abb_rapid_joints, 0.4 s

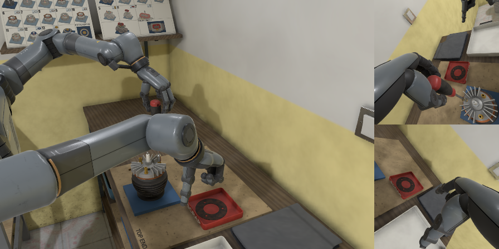R joints 108 114 -107 129 94 -46 16, 517 -340 283, 0 1 -100, 94 35 0, 71, tips 17 -13 122, 29 105 124, 6 43 74, -13 40 66. L joints 99 67 -77 117 95 -56 28, 548 18 352, -1 1 -100, -68 73 2, 39, tips 16 -19 123, 26 -75 125, 6 -75 125, -13 -40 66. Torso joints 721. Base. Camera 222 -862 738, 40 81 -43, 89 -45 -2
T_ROB_R: MoveAbsJ [108.0,113.5,-107.5,128.6,94.1,-46.2,15.9], vmax, fine, tool0;
T_ROB_R: g_MoveTo 70.6;
T_ROB_R: Set_thumb [16.5,-13.0,121.8];
T_ROB_R: Set_index [28.9,104.6,124.0];
T_ROB_R: Set_middle [5.6,43.4,74.4];
T_ROB_R: Set_ring [-13.1,40.1,66.3];
T_ROB_L: MoveAbsJ [99.3,66.9,-76.8,116.6,94.9,-56.2,28.1], vmax, fine, tool0;
T_ROB_L: g_MoveTo 39.4;
T_ROB_L: Set_thumb [16.4,-18.9,123.4];
T_ROB_L: Set_index [26.1,-74.9,124.7];
T_ROB_L: Set_middle [5.6,-74.6,124.8];
T_ROB_L: Set_ring [-13.1,-39.8,66.0];
Set_torso [721.1];
Set_base [0.0,0.0,0.0];

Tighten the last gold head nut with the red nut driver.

T_ROB_R: MoveAbsJ [108.1,113.5,-107.4,128.5,94.3,-46.4,15.7], vmax, fine, tool0;
T_ROB_R: Set_thumb [16.6,-13.0,121.8];
T_ROB_R: Set_index [28.8,105.0,124.2];
T_ROB_R: Set_middle [5.6,43.5,74.5];
T_ROB_R: Set_ring [-13.3,40.1,66.0];
T_ROB_L: MoveAbsJ [108.9,58.7,-85.3,119.9,77.0,-78.8,89.8], vmax, fine, tool0;
T_ROB_L: g_MoveTo 39.8;
T_ROB_L: Set_thumb [16.5,-19.2,123.4];
T_ROB_L: Set_index [26.0,-74.8,124.7];
T_ROB_L: Set_middle [5.6,-74.6,124.3];
T_ROB_L: Set_ring [-13.2,-39.7,65.5];
Set_torso [719.6];
